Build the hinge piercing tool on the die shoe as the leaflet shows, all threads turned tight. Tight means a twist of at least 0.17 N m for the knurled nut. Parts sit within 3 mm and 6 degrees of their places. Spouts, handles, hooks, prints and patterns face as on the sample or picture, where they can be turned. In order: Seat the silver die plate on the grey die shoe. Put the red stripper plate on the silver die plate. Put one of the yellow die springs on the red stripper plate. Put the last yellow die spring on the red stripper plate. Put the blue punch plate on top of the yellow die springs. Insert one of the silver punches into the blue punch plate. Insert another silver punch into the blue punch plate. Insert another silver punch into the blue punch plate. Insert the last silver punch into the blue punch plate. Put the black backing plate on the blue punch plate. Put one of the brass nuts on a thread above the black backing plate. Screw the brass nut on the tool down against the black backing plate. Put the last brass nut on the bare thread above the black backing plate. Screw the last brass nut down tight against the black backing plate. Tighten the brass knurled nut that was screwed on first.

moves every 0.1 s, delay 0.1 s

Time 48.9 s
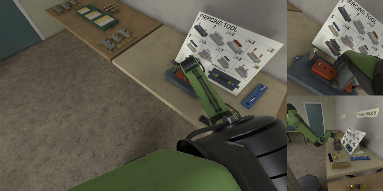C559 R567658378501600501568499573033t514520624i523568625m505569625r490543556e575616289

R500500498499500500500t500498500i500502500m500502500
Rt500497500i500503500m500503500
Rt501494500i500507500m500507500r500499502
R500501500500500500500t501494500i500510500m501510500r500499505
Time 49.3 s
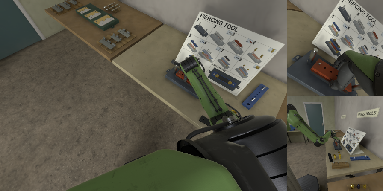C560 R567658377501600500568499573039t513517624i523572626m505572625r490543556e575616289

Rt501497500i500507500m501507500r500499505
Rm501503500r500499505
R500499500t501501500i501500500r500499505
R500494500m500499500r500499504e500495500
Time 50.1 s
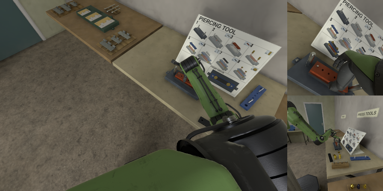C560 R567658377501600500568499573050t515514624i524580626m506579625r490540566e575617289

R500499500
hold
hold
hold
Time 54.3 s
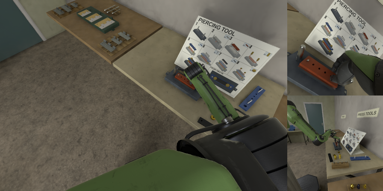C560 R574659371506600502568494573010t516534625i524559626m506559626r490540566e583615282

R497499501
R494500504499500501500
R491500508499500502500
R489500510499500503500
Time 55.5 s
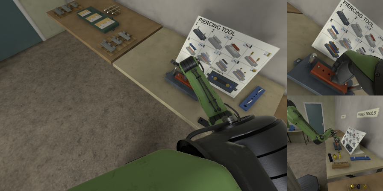C560 R566659378500600500568500573010t515534624i524559626m506559626r490540566e574617289

R500503500e500504500
R500510500e500510500
R500516500e500516500
R500515500e500516500
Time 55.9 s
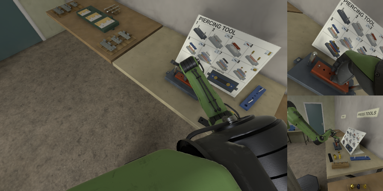C560 R566659378500600500568500573010t515534624i524559625m506559626r490540566e574616289

R501514499e500511499
hold
hold
R503513499t503499501
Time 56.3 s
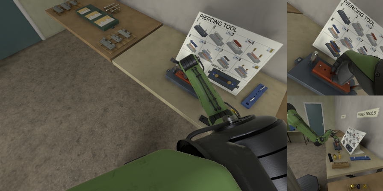C559 R566655379500600501568499573009t513535624i523559625m506559625r490540566e575616291

R503510499m500501500
R503504499t504499501e500493496
R503495499e500484496
R503484499t504498501i500499500e501478498
R501473499t500499500e502476500
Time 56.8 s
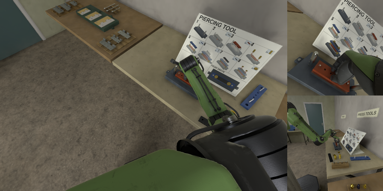C560 R566659377500600500568500573010t516534625i524560626m506560625r490540566e574615289

R500470499t499500500e501476501
R500473500t498501500e501476501
R501476500e501477500
R501477500e500477500
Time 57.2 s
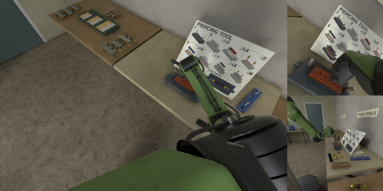C559 R566657378500600500568500573010t516534625i524559626m506560625r490540566e575616290

R500477500e500477500
R500477500e500478500
R500478500e500478500
R500483500e499479499
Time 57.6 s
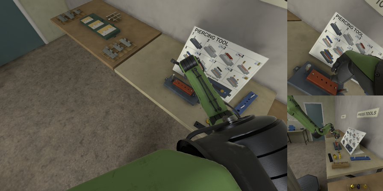C560 R566657378500600500568500573010t515534625i524559626m506560625r490540566e575616289

R500490500e499486499
hold
hold
hold
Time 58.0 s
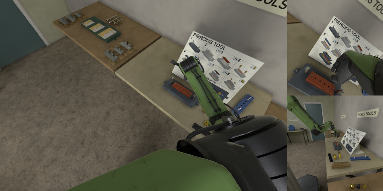C560 R566659378500600500568500573010t515534625i524559626m506560625r490540566e574617289

hold
R504501494501499499500t500497500i500503500m500502500
R510504487502498497500t500489500i500511500m500511500
R517509478503495496500t500486500i500514500m500514500
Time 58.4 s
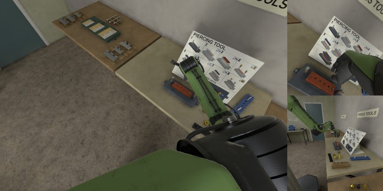C560 R567659377500600501568499573010t515534625i524559626m506560625r490540566e575617288

R521511473505492495500i500511500
R524512469506488495500m500505500
R525512467506485495500
R523511468505483497500
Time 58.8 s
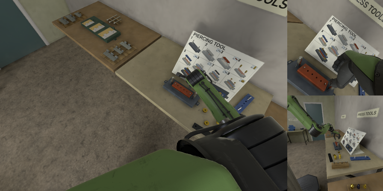C560 R576663367507599508559490580037t515521625i524573626m506574625r490540566e589613275

R521510471503482498500
R520509475501481499500
R519508477499481500500
R518508479497482500500
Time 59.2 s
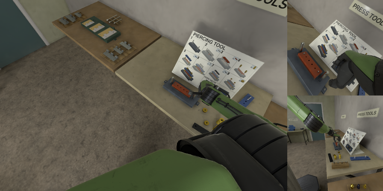C560 R585667355508599515535483592038t515520625i524573626m506574625r490540566e607597264

R517508481495482500500
R518508482494483501500
R519508483493483501500
R521508483493483501500
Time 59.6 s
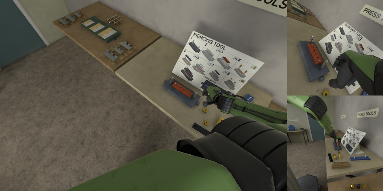C560 R594671346503599510507490599038t515520625i524573626m506574625r490540566e617577267

R522508483493483501500
R524509480494482501500
R525510477494482501500
R527510472496482501500
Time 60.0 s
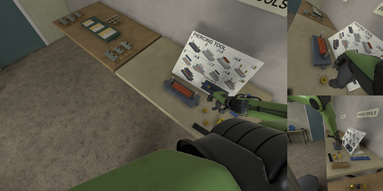C560 R602675339501600502484499599038t515520625i524573626m506574625r490540566e619570270

R529510469498483501500
R526508469500485501500
R521507474501488500500
R514505482501492500500
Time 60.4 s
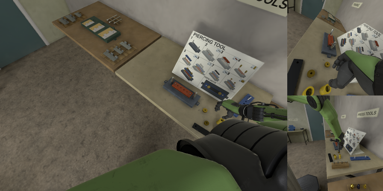C560 R614679326500600498461502592038t515520625i524573626m506574625r490540566e619571266

R508503489501496500500
R504501496
hold
R500500500500500500500
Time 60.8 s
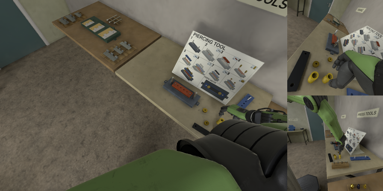C560 R619680321500600500454500589038t515520625i524573626m506574625r490540566e619572263

R499500500
hold
R500505500e500505501
R500513500e500513501
R500520500e500520500
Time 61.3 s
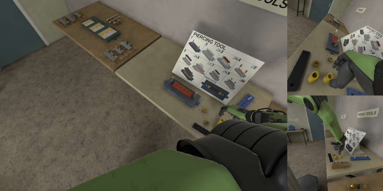C560 R619680321500600500454500589038t515520625i524573626m506574625r490540566e620572263

R500522501e500522500
R500518501e500519501
R500510501e500510501
hold
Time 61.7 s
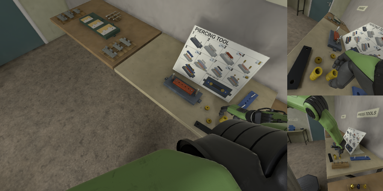C560 R619680321500600500454500589038t515520625i524573626m506574625r490540566e619572263

hold
Rt500504500i500498500m500498500
Rt500508500i500494500m500495500
hold
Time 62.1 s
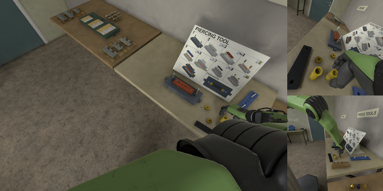C560 R619680321500600500454500589035t515522625i524572626m506573625r490540566e620572263

Rt500506500i500494500m500495500
Rt500505500i500494500m500495500
Rt500505500i500494500m500495500
Rt500501500i500499500m500495500
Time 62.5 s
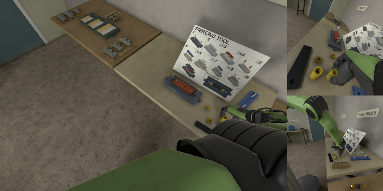C560 R619680321500600500454500589021t515529625i524565626m506566625r490540566e619572263

Rm500498500
Rt500507498i499496499m500499499r500500499
Rt501512496i499493498m500497498r500500497
Rt501511497
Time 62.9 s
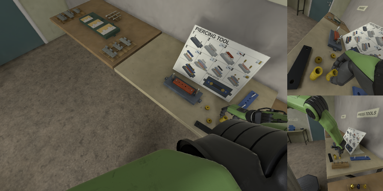C560 R619680321500600500454500589020t515530625i524564626m506565625r490540566e619572263

Rr500500497
Rm500496499r500500497
hold
Rr500500497
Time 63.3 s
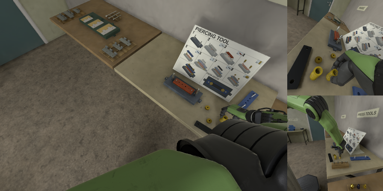C560 R619680321500600500454500589018t515531624i524564626m506565625r490540561e619572263

Rt502511497r500501497
R500497500500498501500
R500493500499495502500m500496498r500501497
R500487501497492502500i499493498
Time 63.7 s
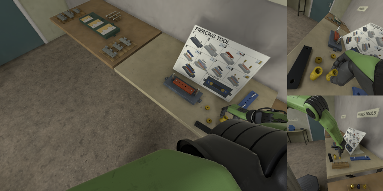C560 R619679321499600499451500587018t515531624i524564626m506565625r490541558e620571264

R500481502495489503500r500501498
R495475511495488505500
R487470523495489506500t502513497m500495499r500501499
R480471534496492504500
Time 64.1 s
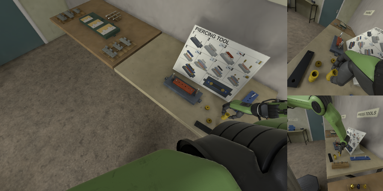C560 R617671324494600493439502579018t515531624i524564626m506564625r490542556e620565271

R476475540m500495498
R473478542500501500500i499492498
R472479542502503500500
R470480542502505499500
